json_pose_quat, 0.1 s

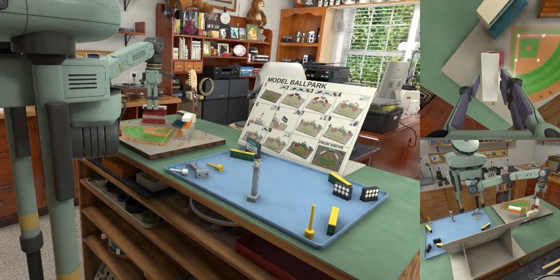R 692 448 112, 0 0 -100, -73 -68 0, 41. Base. Camera -66 -699 349, 67 69 -27, 73 -68 5
{"arm": {"position": [0.692, 0.448, 0.112], "rotation": [0.001, 0.918, -0.397, 0.002], "gripper": 0.041}, "base": [0.000, 0.000, 0.000]}

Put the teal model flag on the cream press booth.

{"arm": {"position": [0.692, 0.447, 0.129], "rotation": [0.000, 0.916, -0.401, 0.002]}}
